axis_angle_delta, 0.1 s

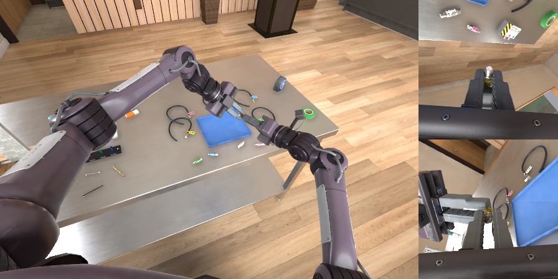R 652 6 174, 57 80 -18, 38 -45 -81, 11. L 665 33 177, 16 -70 -70, 73 -39 56, 11. Camera 133 19 660, 63 15 -77, 23 -97 0

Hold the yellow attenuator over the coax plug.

right position: 0.0 0.0 0.1; rotation: -0.31 -0.34 -0.89 0.1; gripper: 0.0
left position: 0.0 0.0 -0.1; gripper: 2.4
